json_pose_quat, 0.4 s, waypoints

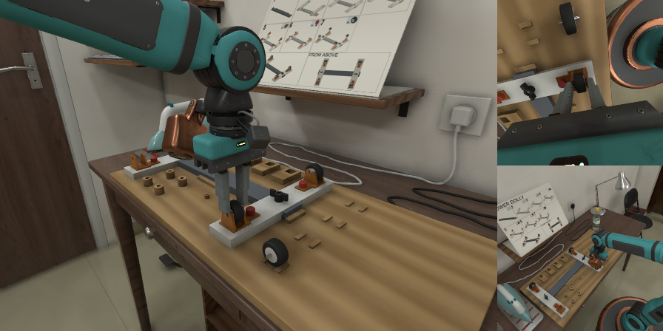R 436 90 843, -1 0 -100, -93 -37 1, 28. Camera 315 -322 1084, 32 87 -38, 94 -35 -2
{"arm": {"position": [0.436, 0.090, 0.843], "rotation": [0.004, 0.827, -0.562, -0.003], "gripper": 0.028}}

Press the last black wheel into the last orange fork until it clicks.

{"arm": {"position": [0.451, 0.045, 0.865], "gripper": 0.032}}
